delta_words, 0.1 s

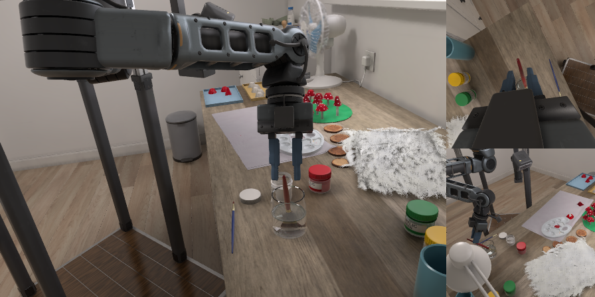R 79 306 527, -9 88 -46, -98 0 20, 28. Camera 469, -5 42 91, 99 11 0

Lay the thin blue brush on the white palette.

R right 0 tipaway 0 open 7
